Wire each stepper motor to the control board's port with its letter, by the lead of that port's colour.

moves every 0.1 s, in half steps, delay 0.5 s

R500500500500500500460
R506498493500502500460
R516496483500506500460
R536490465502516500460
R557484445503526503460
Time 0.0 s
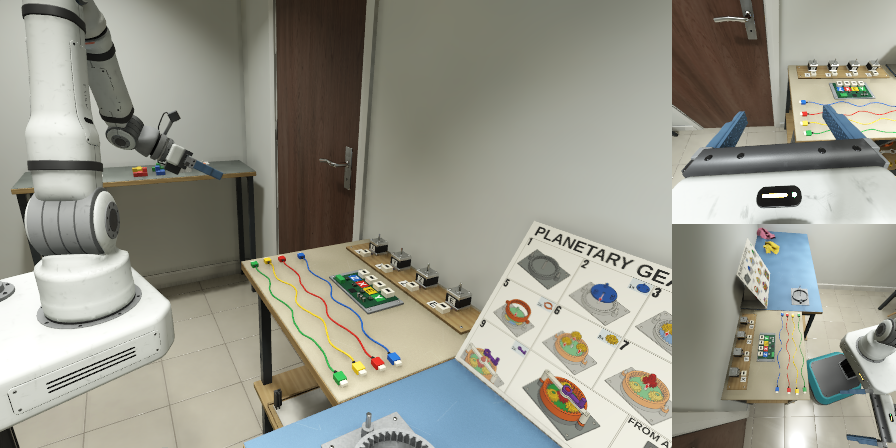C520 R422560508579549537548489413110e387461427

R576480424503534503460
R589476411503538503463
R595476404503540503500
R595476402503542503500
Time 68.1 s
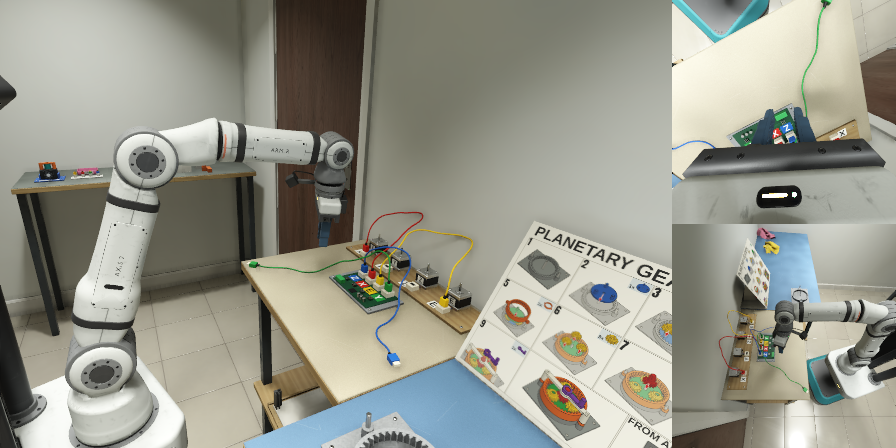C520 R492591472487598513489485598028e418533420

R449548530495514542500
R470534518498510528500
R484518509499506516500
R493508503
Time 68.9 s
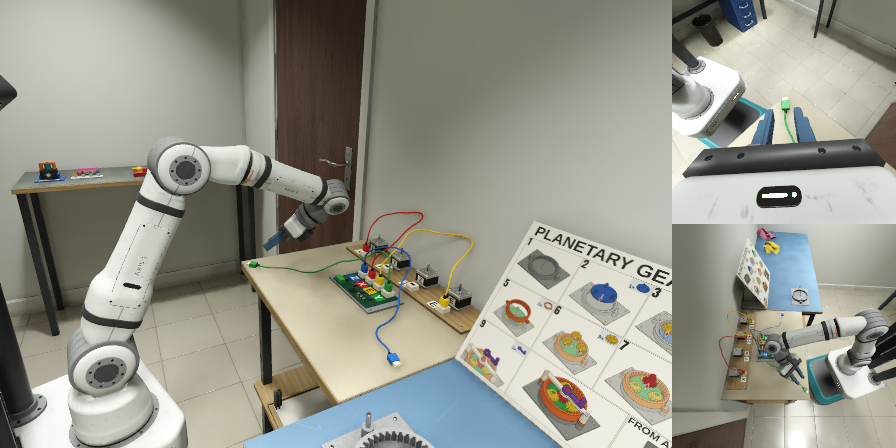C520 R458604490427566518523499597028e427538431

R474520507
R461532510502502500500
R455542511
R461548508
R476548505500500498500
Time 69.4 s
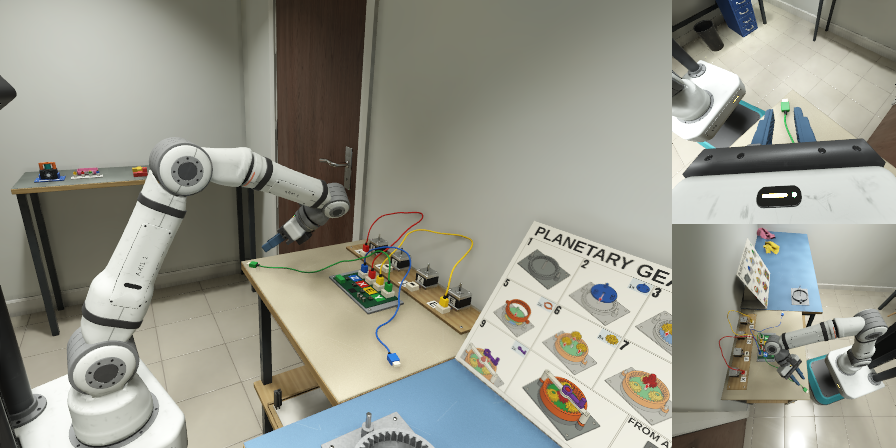C520 R457605490426565518523500597028e428539431

R491536502
R498522500
R500512500
R500506500
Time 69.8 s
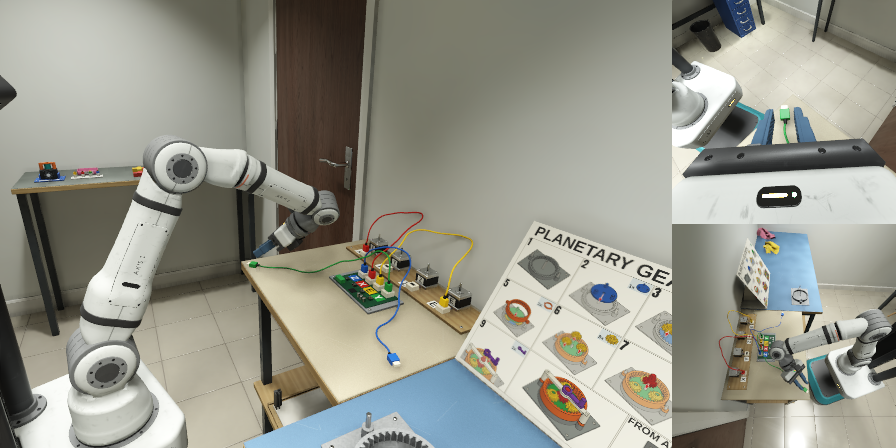C520 R450611492426564519524499597028e425537431

R500502500
hold
hold
R500502500500500500472
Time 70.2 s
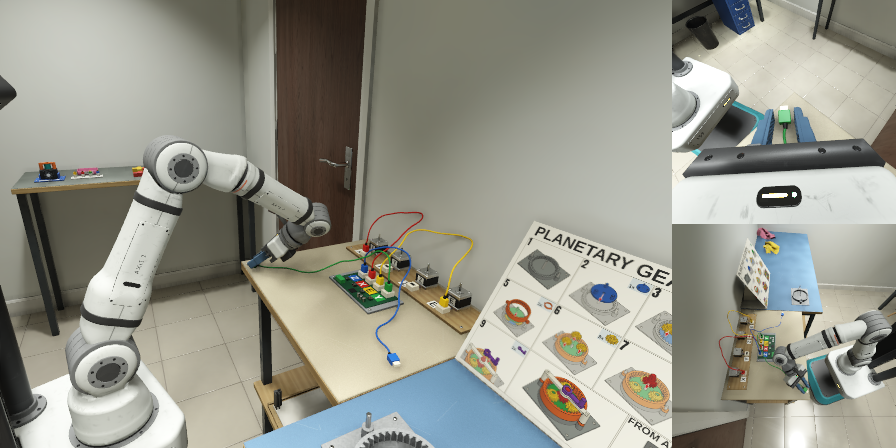C520 R447619493426565519524498597028e425538432

hold
hold
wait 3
R500492502
R500474502
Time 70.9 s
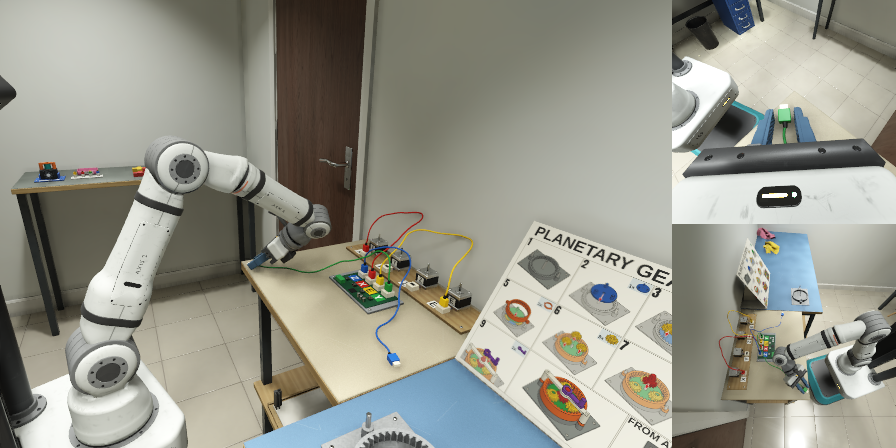C520 R447620493426564519524499597025e426538433

R511444498501496486500
R533416497504486462500
R558402496508478444500
R582404499508476436500
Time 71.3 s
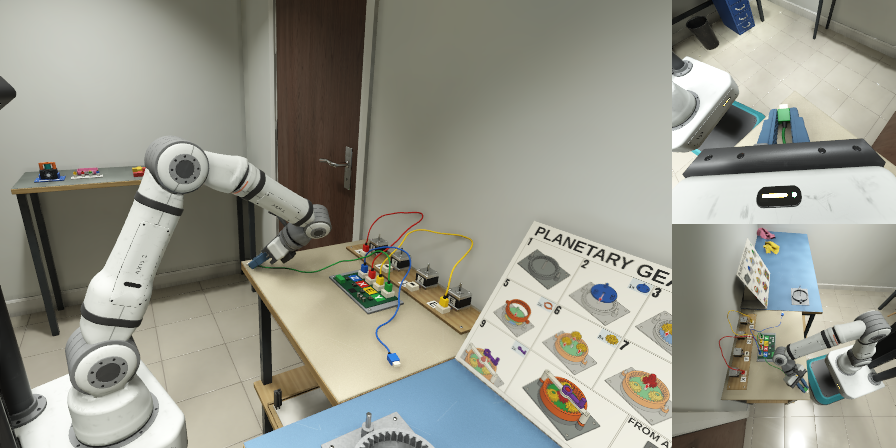C520 R447620493426564519524499597017e426538433

R609424499509476432500
R631450500509476432500
R648476499509476432500
R655496501509476432500
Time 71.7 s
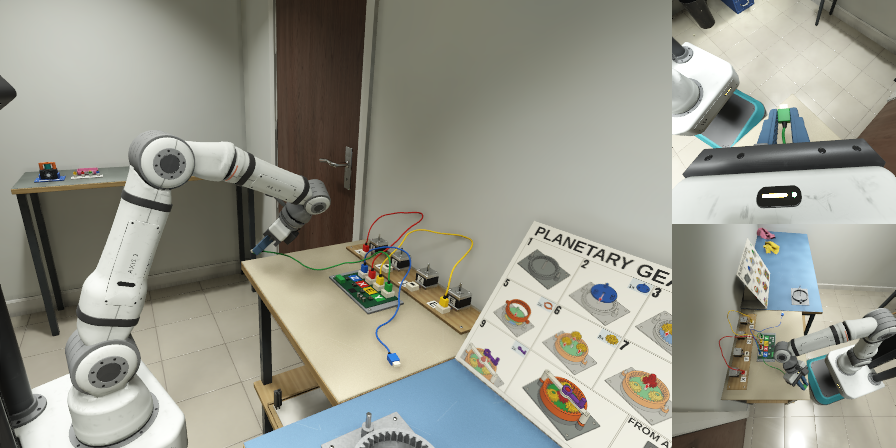C520 R452606493438577516516493598017e420535429

R655504501509476430500
R655510503509476430500
R649522500509476430500
R642542498509476430500
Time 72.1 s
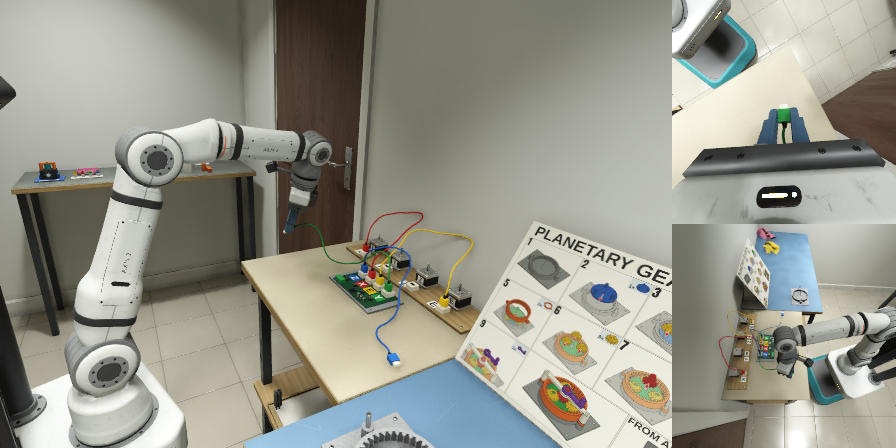C520 R476591492478597514493485599017e416533426

R620560493509478439500
R593572487506484454500
R567566486504492472500
R547550490503496488500
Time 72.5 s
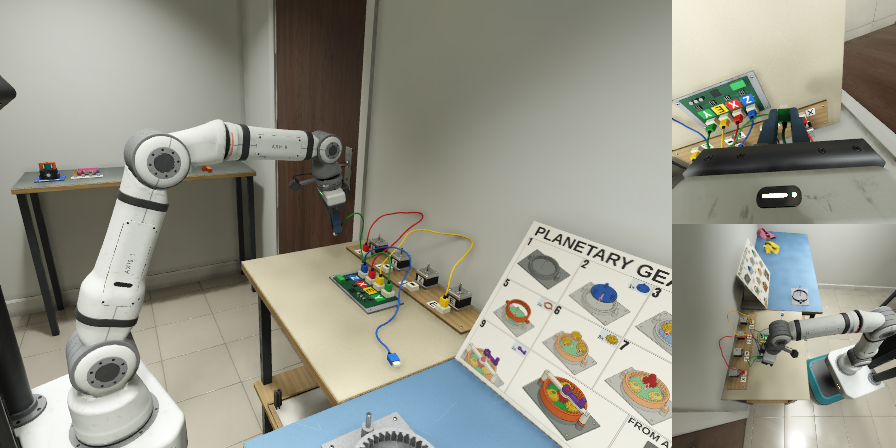C520 R509591493524595520468489594017e419534427

R535534491
R526520495
R519508498
R513504499
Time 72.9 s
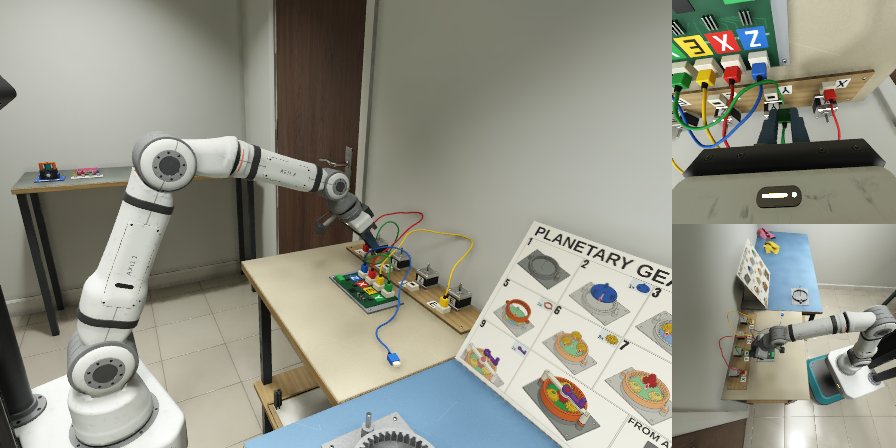C520 R532603491555578529453500588017e423535426

hold
hold
hold
R500504500
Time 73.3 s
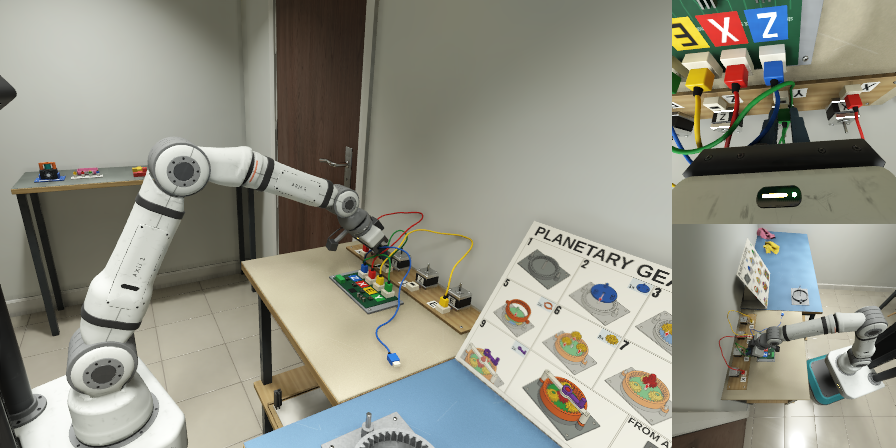C520 R539609490556577531451501587017e428538428

R500510502
R500512500
R500512500
R500514500
R500518500
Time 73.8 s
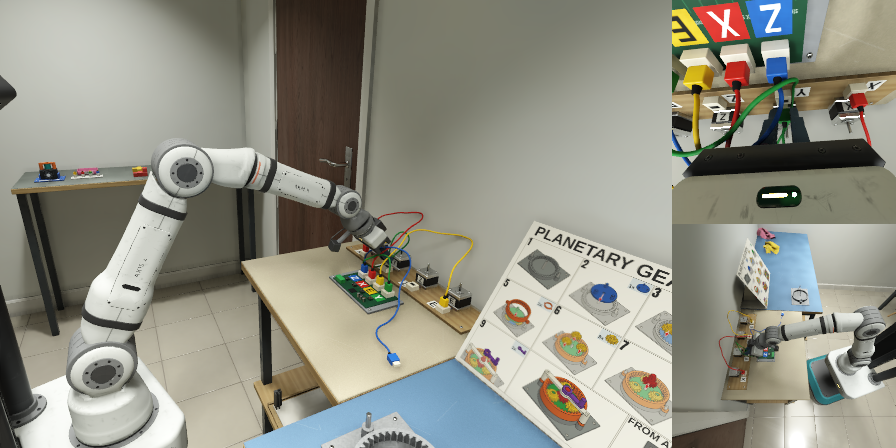C520 R540610490556577531452501588017e430539428

R500520500
R500524500
R500528500
R500528500
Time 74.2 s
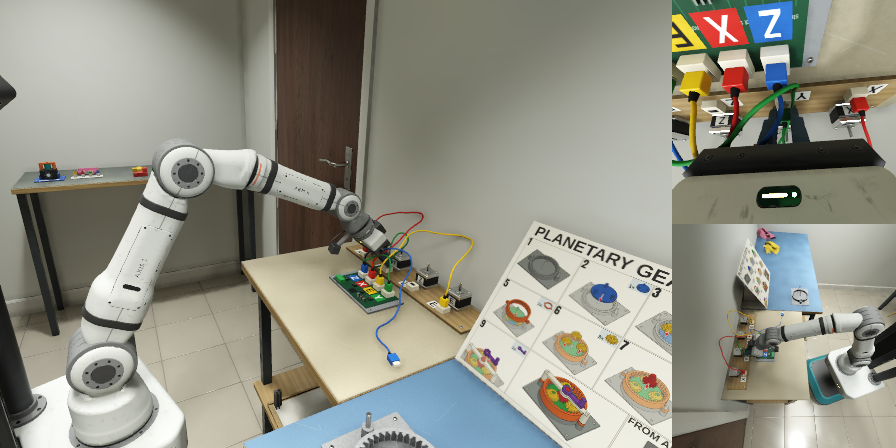C520 R540612490557577531452501587017e430539428

R500528500
hold
hold
R500516500
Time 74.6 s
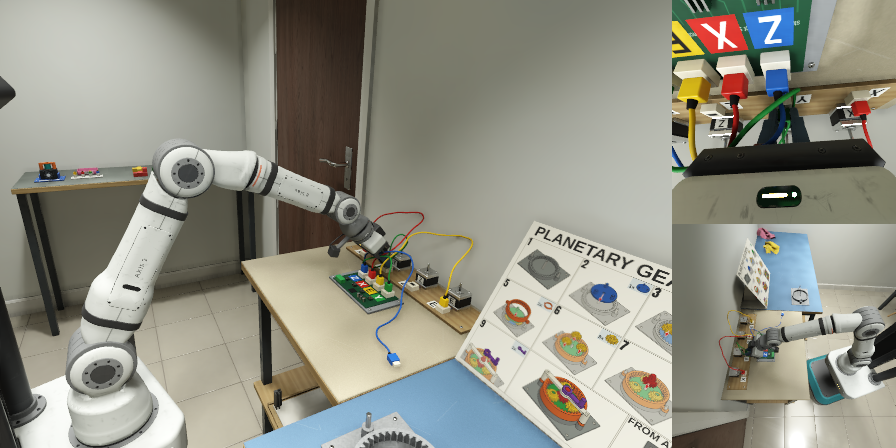C520 R540613490557576531452501587017e431539429

R500506500
R500500500
R500496500
hold
hold
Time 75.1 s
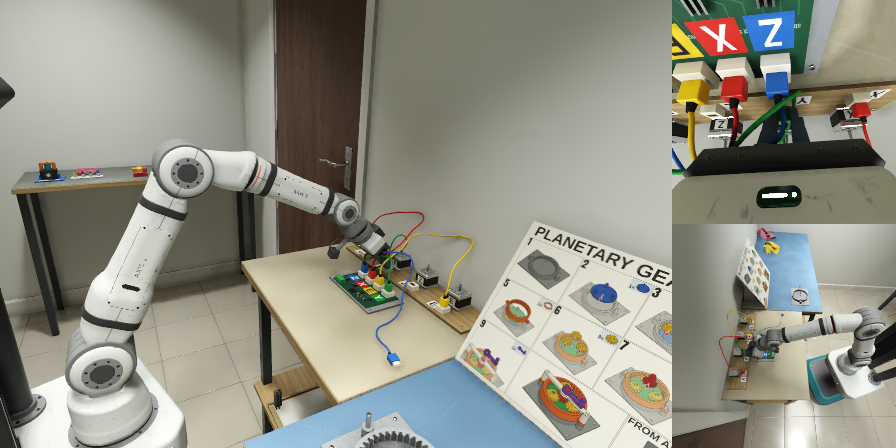C520 R540613490558575532451501587017e430539429

R500496500500500498511
hold
hold
hold
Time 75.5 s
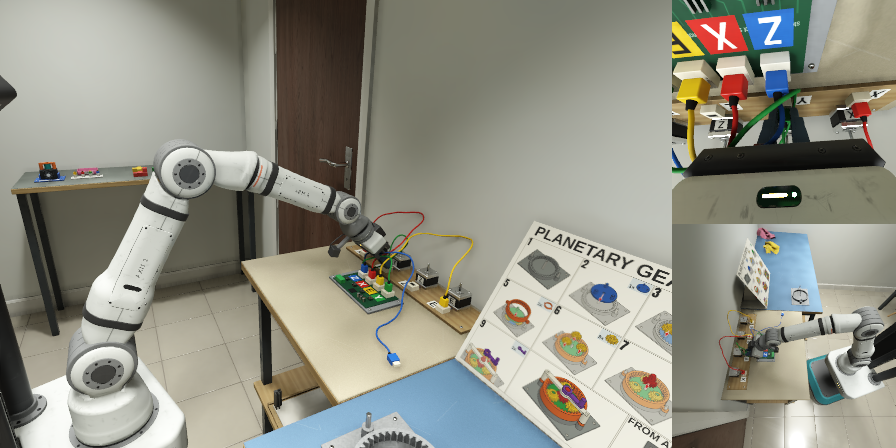C520 R540613490557577531452501587017e431539429

R495492497
R486478491
R467458483493494505500
R445442470477486509500
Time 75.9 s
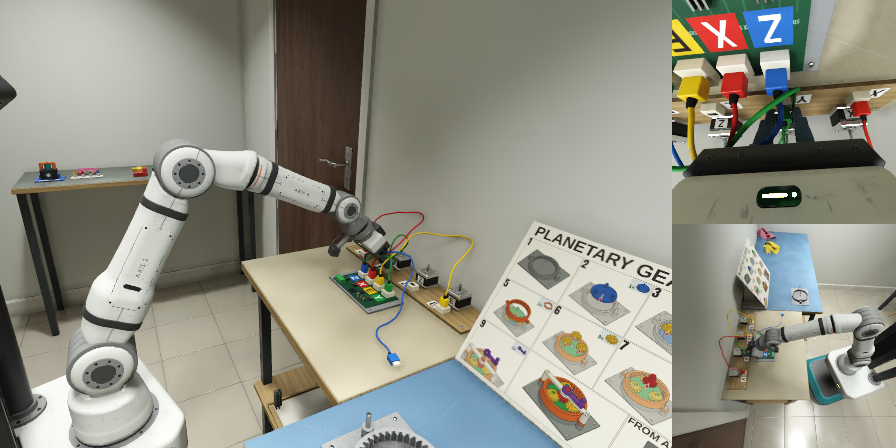C520 R540613490557576531452501587028e430539429

R425432459464476515500
R414432451453466520500
R422442434444462523500
R441454415442460522500
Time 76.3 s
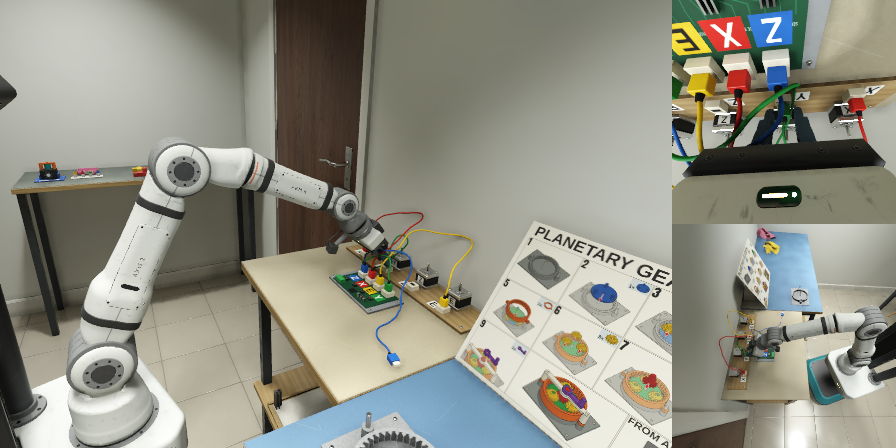C520 R538610489557577530451501587028e429538428

R469470397442462522500
R501486384442462524500
R523498376442462524500
R529500375442462524500
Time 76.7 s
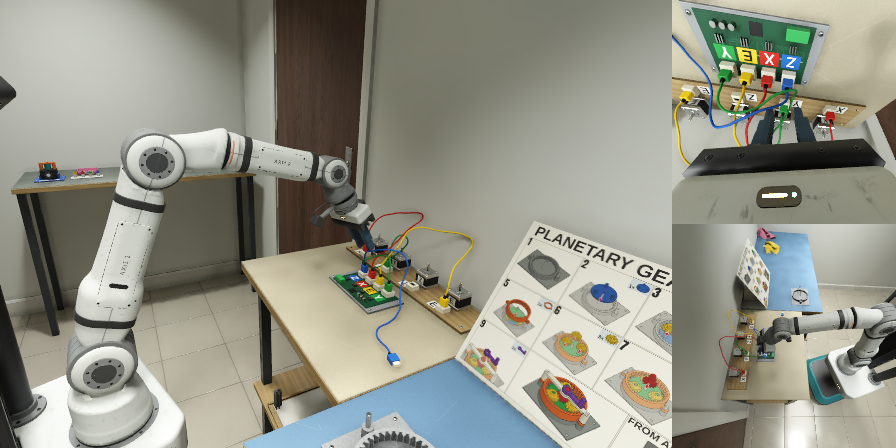C520 R522596479542589516434518573028e419534423

R528500373442462522500
R529506373442460522500
R531518378442460522500
R529534386442462522500
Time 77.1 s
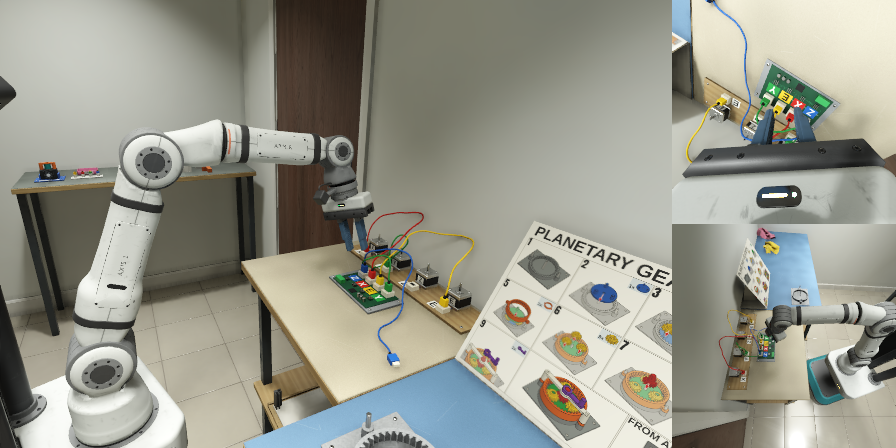C520 R517591457527595487414530541028e419533421

R526544401447466519500
R521550423453470517500
R516546446464476513500
R509534467476484509500
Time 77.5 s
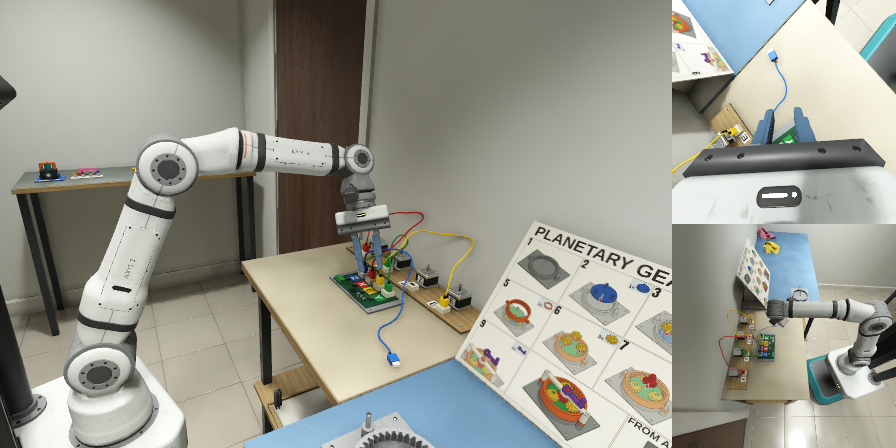C520 R523591430520587455403524503028e426536421

R504518482487490505500
hold
hold
hold
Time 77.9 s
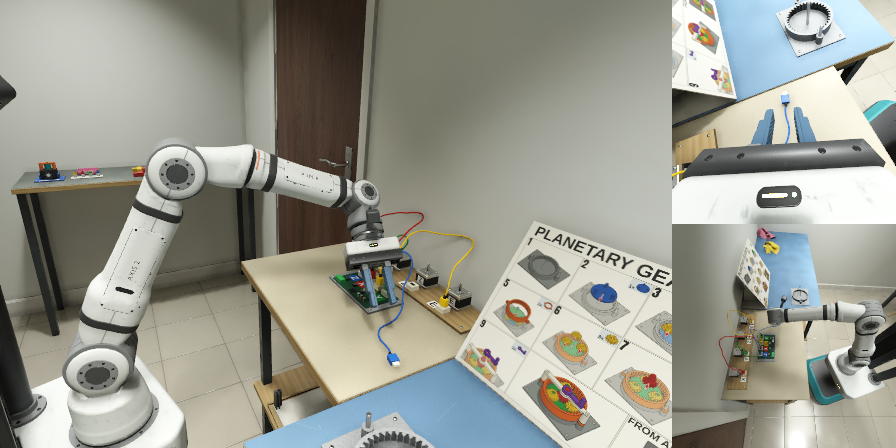C520 R528600412522569431403506475028e430537421

R504510489500502500500
R507520477
R512534464498504500500
R514542456
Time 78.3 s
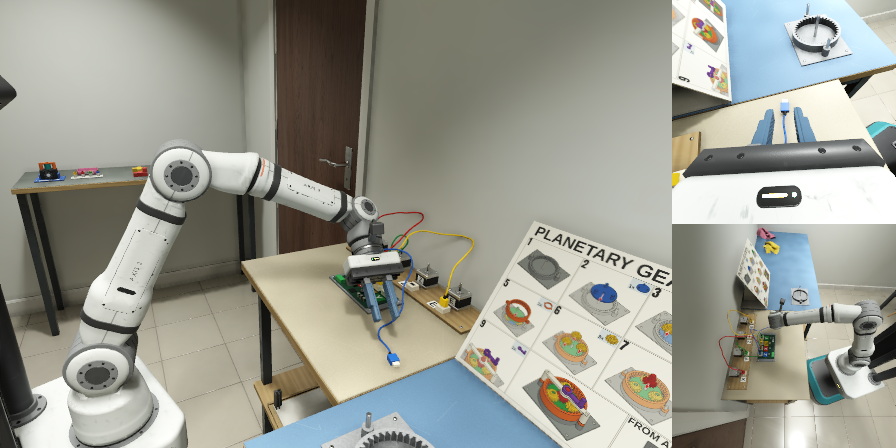C520 R529604408524564427405500469028e432538421

R512548464500502500500
R505546478500502500500
R502536492
R500522498
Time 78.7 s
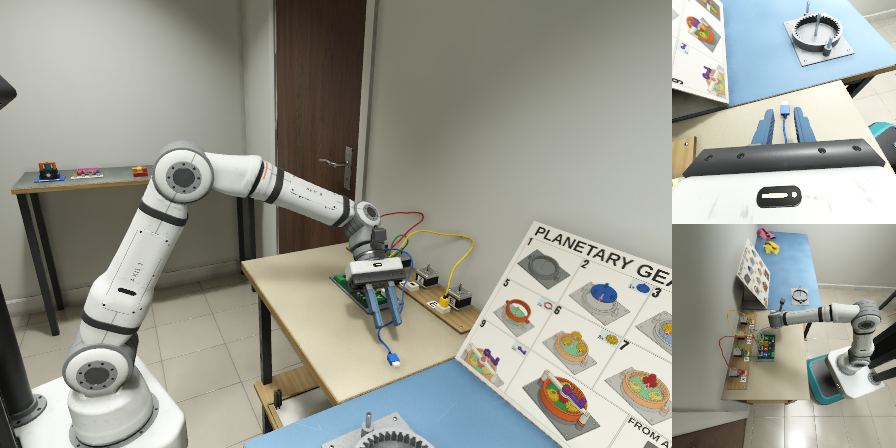C520 R530607405523564426405500470028e433539421

R500512500
hold
R500502500
hold
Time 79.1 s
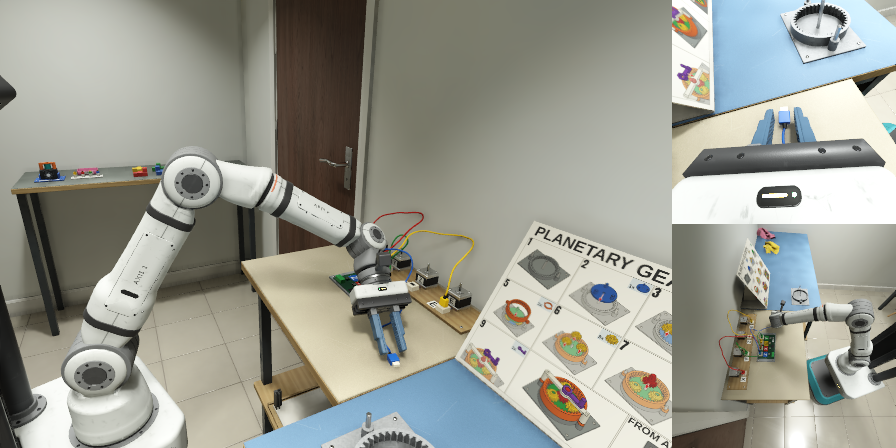C520 R532617399522563426404500472028e438541420

hold
R500502500500500500472
hold
hold
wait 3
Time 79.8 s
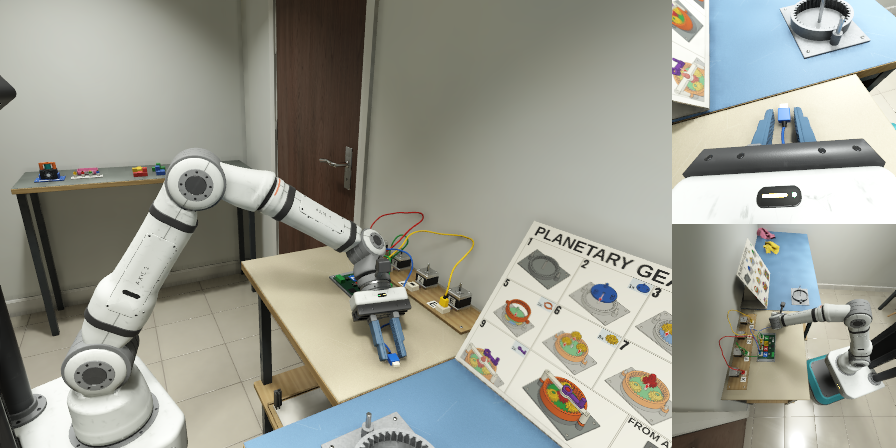C520 R532619399522563425404500472028e439541420

R500492500
R500474500
R501450506511508494500
R502434519532522486500
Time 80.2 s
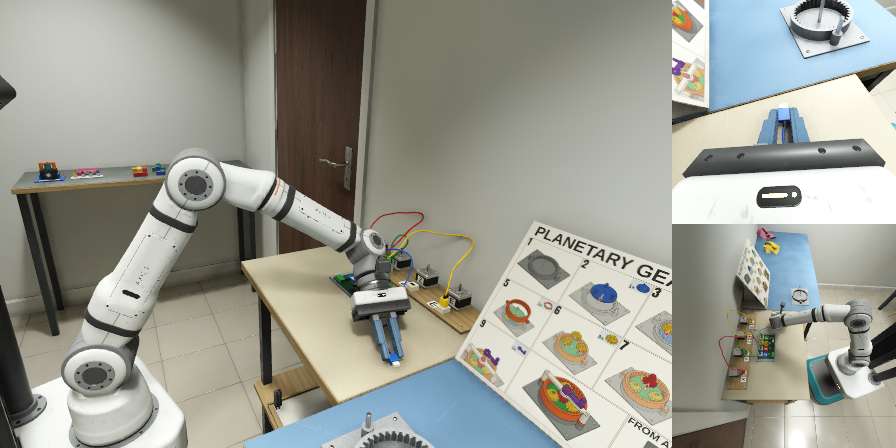C520 R532619399522563425404500472017e439541420

R503426535549532482500
R506424548556536477500
R509430563556538477500
R510440576556538477500
R514456587556538477500
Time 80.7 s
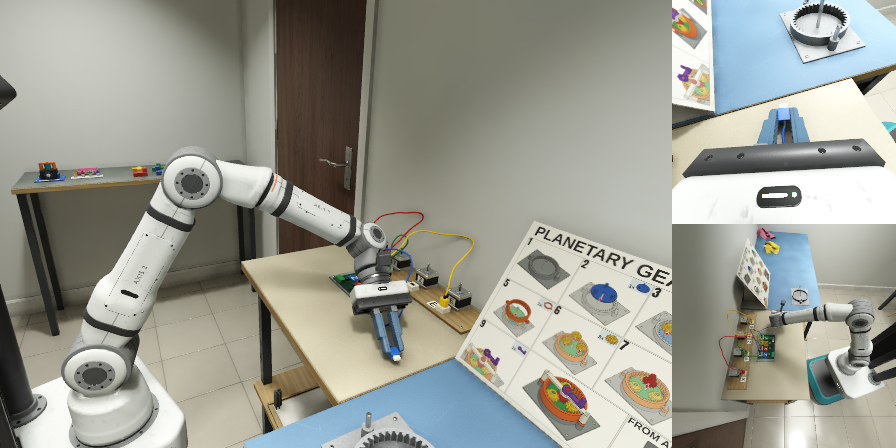C520 R532614399522565427404502474017e437540419

R516470596558538476500
R519484602558538476500
R518496604558538476500
R520504605556538475500
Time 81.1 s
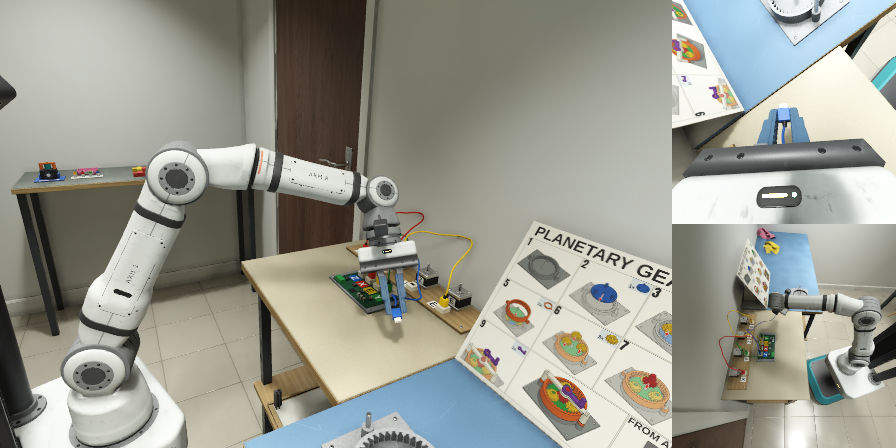C520 R533598409518585451403523504017e433538416

R520510605556538477500
R521520601558538478500
R526536589558538476500
R530552570552534478500
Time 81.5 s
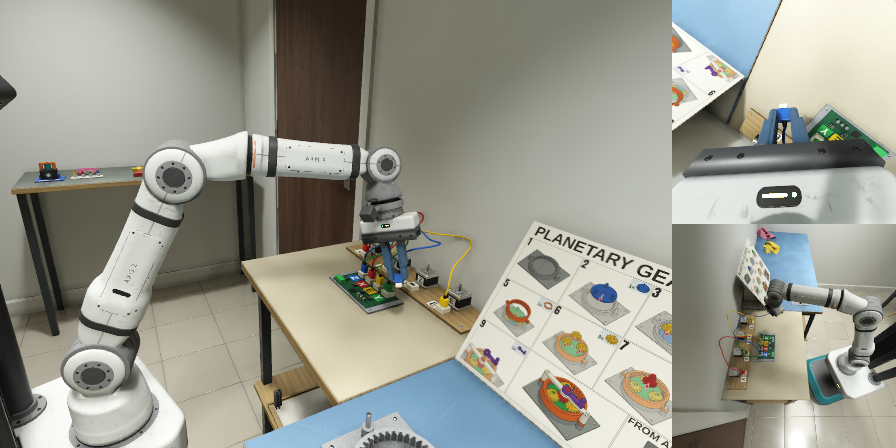C520 R536591429525596484414529541017e432537416

R533566548538526484500
R532566530523516489500
R529552519
R524534513502500498500
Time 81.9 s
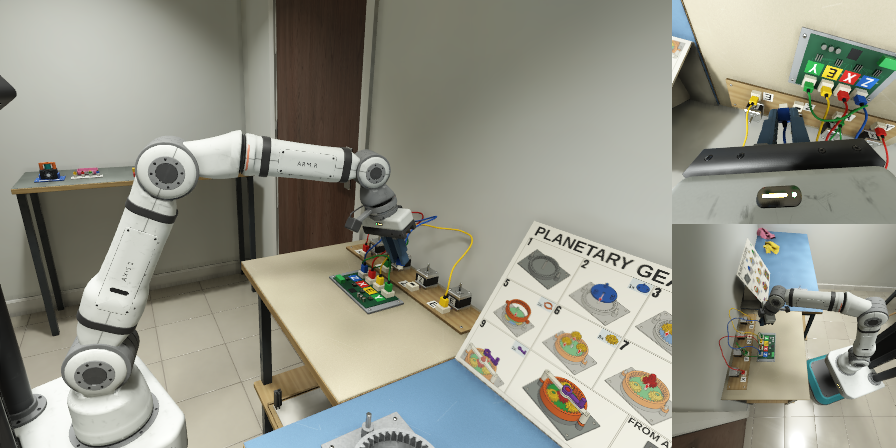C520 R541593451541590514435518573017e428536417

R520520511
R514510509
R509504506
R503502503
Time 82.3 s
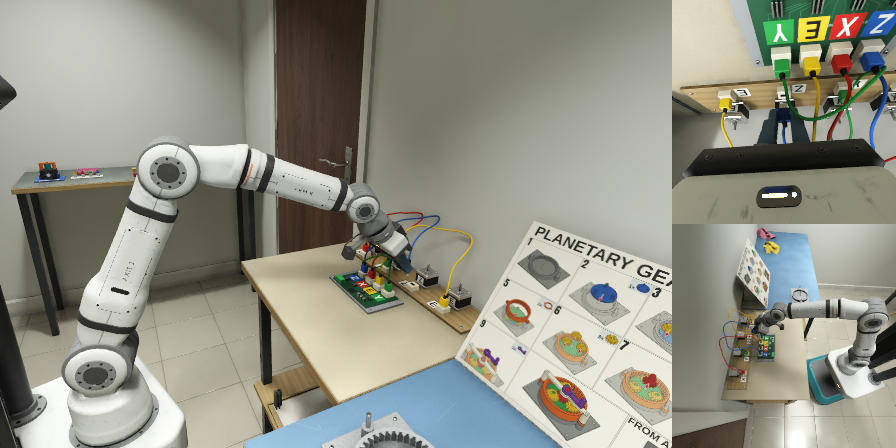C520 R548604463556577530451501587017e430536418

hold
hold
hold
hold
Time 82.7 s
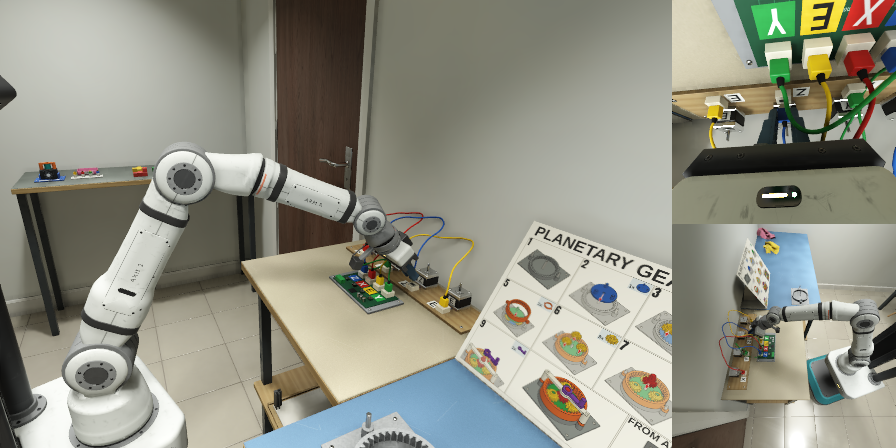C520 R553609465557576531451501587017e435539420

hold
hold
R500504500
R500508500
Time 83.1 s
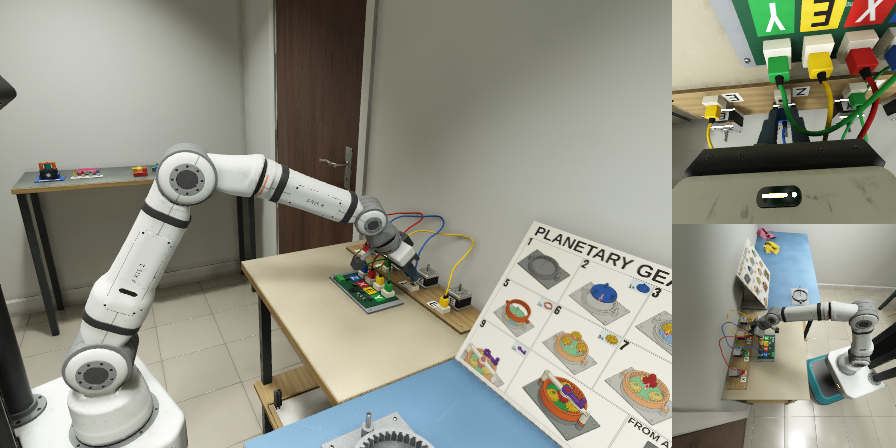C520 R553610466557576531451501587017e435539420

R500512500
R500512500
R500514500
R500518500
R500524500
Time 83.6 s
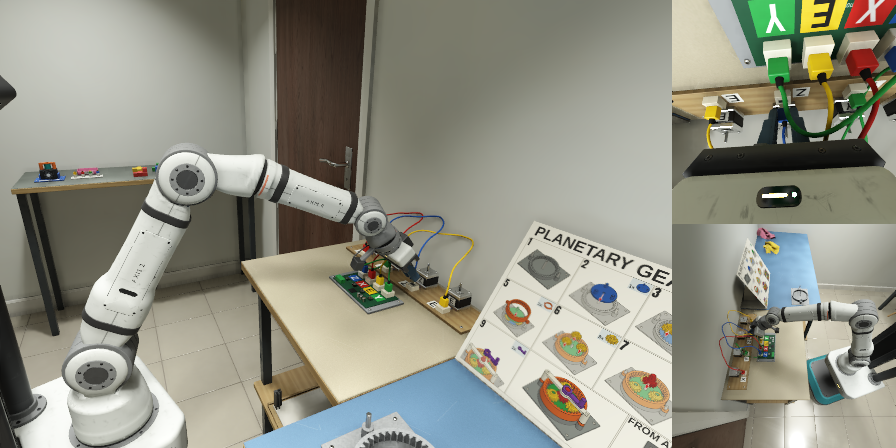C520 R553610466557576531451501587017e435539420

R500530500
R502532500
R502536500
R502536500
